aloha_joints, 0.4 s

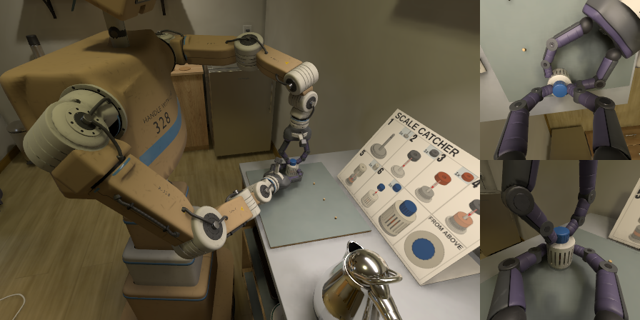R joints 40 7 -84 67 12 -2 135, 478 117 39, 56 80 -21, 82 -57 0, 37, tips 0 -27 145, 0 27 146. L joints 95 -3 -112 48 -75 18 149, 481 121 73, 0 0 -100, -99 -10 0, 18, tips 0 18 145, 0 -17 146. Torso joints 535. Base. Camera 315 -620 623, -3 80 -60, 100 3 0
[1.650, -0.061, -1.959, 0.843, -1.315, 0.307, 2.601, 0.14, 0.000, 0.018, 0.145, 0.000, -0.017, 0.146, 0.705, 0.118, -1.466, 1.169, 0.214, -0.040, 2.360, 0.30, 0.000, -0.027, 0.145, 0.000, 0.027, 0.146, 0.535, 0.000, 0.000, 0.000]

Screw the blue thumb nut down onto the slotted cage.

[1.742, -0.069, -2.195, 0.982, -1.104, 0.473, 1.801, 0.02, 0.000, -0.004, 0.135, 0.000, 0.016, 0.128, 0.705, 0.117, -1.466, 1.166, 0.214, -0.039, 2.361, 0.18, 0.000, -0.011, 0.140, 0.000, 0.003, 0.138, 0.536, 0.000, 0.000, 0.000]
